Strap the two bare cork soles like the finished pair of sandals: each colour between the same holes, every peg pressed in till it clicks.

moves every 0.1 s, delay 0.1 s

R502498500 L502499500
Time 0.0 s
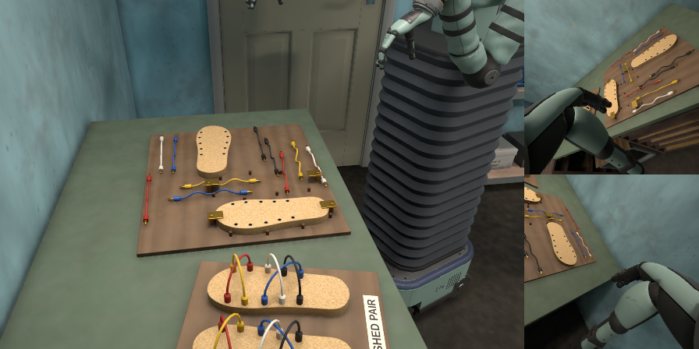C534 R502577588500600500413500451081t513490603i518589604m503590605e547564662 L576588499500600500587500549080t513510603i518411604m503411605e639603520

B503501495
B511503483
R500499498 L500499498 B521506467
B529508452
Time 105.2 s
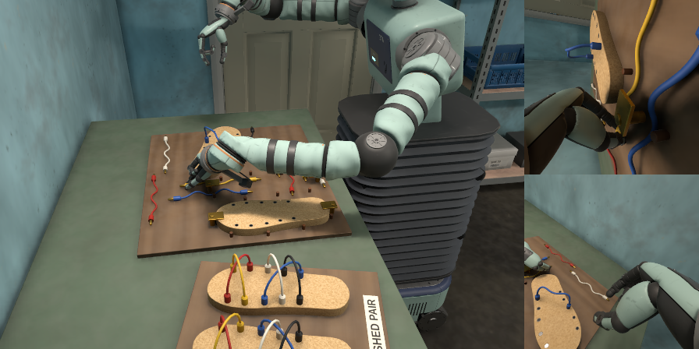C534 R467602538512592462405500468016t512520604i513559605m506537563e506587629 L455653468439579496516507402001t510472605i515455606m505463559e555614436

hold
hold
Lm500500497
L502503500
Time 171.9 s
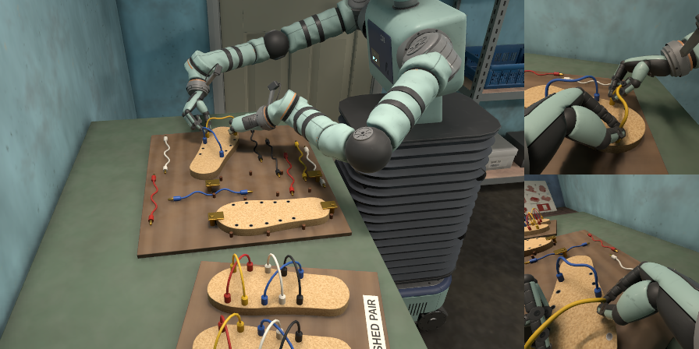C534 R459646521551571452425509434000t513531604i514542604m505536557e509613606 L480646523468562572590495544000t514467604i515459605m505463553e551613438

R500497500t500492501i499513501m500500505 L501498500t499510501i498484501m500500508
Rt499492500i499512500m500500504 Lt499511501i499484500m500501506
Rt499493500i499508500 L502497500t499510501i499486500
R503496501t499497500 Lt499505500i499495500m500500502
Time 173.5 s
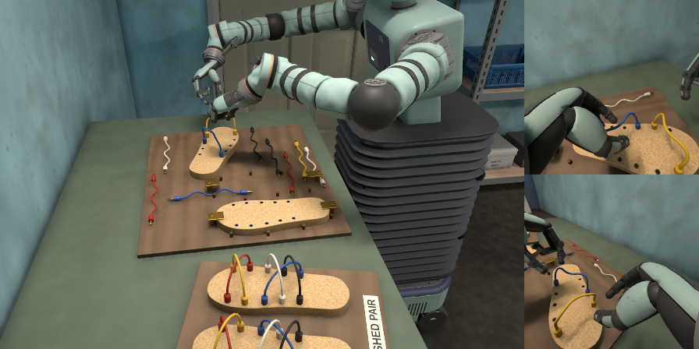C534 R465627537529579447413499452012t513522605i513556605m505537562e510603637 L471626500484588544593498537012t513478604i513443605m505464562e550582434

R515480519502508504500 L484491471483503494500e490486509
R515481519503508505500 L482496470482503495500
R514481519503508505500 L482498470482503495500
R514481519503508504500 L483499470483503495500
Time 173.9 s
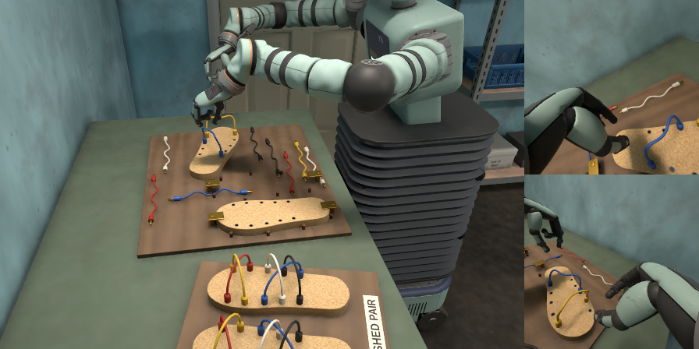C534 R471619546515583447407494463012t513522605i513556605m505537562e514596647 L464624486495598520594499533012t513478604i513443605m505464562e546577437

R515480519503508504500 L483499468482503496500
R515480518503508504500t500498500i500502500 L482498469482503496500
R514481518503508504500 L482499469482503496500
R514481518503508504500i500502500 L483500469482503497500
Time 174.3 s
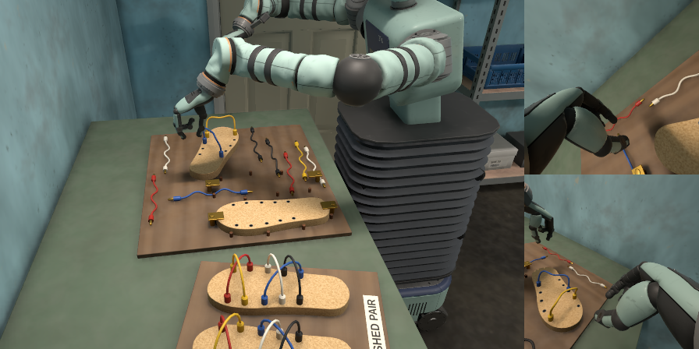C534 R477611554503586449404489476013t513521605i513557605m505537562e517589654 L456624471503600493596499528012t513478604i513443605m505464562e541577442

R514482516504508504500 L484503471482503497500
R512484515504507503500 L484508472482503497500
R509488510502505502500 L485515474482503497500
R505492506501503501500 L487521476481503498500
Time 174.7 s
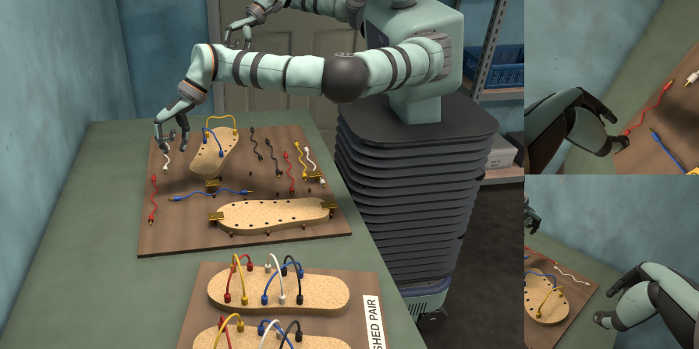C534 R481604562492588454402484486015t513520605i513559605m505537562e520582658 L448626457508594467597500524012t513478604i513443605m505464562e536580447

R502496503 L488525478481503498500
L488528479482503498500
L488529480482503498500
L489528480482503499500
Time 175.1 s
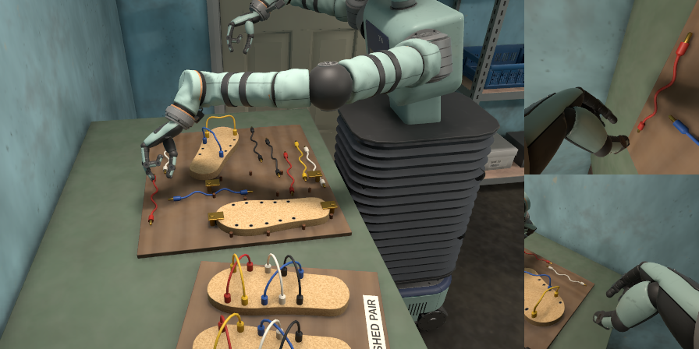C534 R482603563491589454402483488015t513520605i513559605m505537562e521581658 L442637446510581442598502519012t513478604i513443605m505464562e530588454

R502499500 L491524483485502499500
L494519487488502500500
L497512492492502500500
L499505497
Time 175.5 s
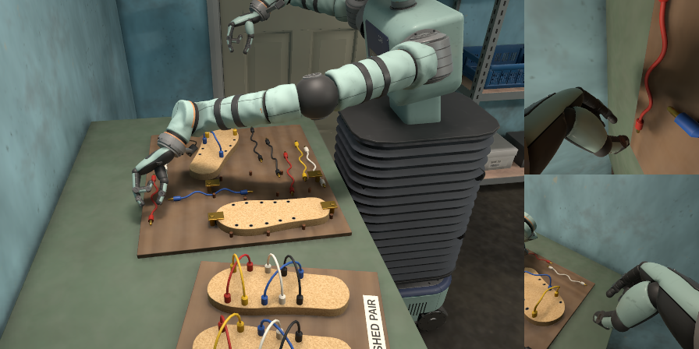C534 R482603563491589455402484488015t513520605i513559605m505537562e521581658 L438646438510568427599503516012t513478604i513443605m505464562e527594460

hold
hold
hold
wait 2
L502502501
